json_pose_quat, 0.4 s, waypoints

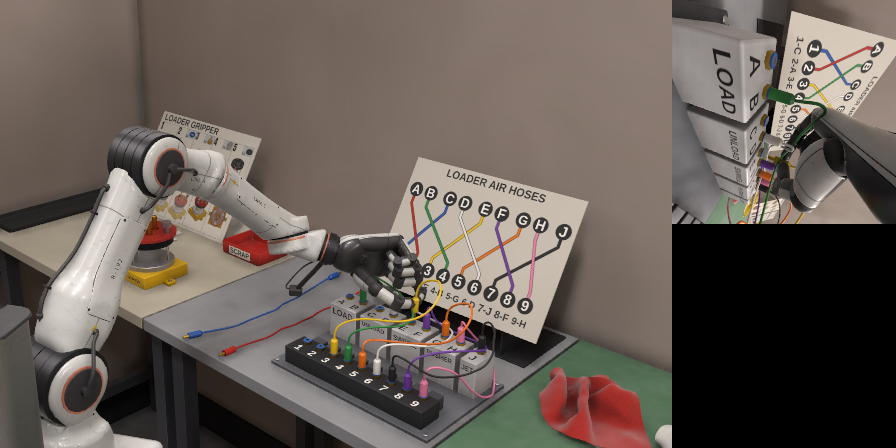R 572 -481 133, -42 -82 -40, 89 -46 0, 0, tips 24 52 155, 26 79 157, 9 65 87, -14 62 78, -32 60 71. Base. Camera -938 -658 890, 91 21 -36, 23 -97 2
{"arm": {"position": [0.572, -0.481, 0.133], "rotation": [0.285, 0.713, 0.435, -0.470], "gripper": 0.000, "thumb": [0.024, 0.052, 0.155], "index": [0.026, 0.079, 0.157], "middle": [0.009, 0.065, 0.087], "ring": [-0.014, 0.062, 0.078], "little": [-0.032, 0.060, 0.071]}, "base": [0.000, 0.000, 0.000]}

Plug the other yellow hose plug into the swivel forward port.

{"arm": {"position": [0.573, -0.480, 0.134], "rotation": [0.285, 0.713, 0.435, -0.471], "thumb": [0.026, 0.065, 0.149], "index": [0.029, 0.066, 0.150], "middle": [0.009, 0.064, 0.088], "ring": [-0.015, 0.062, 0.078], "little": [-0.031, 0.060, 0.071]}}
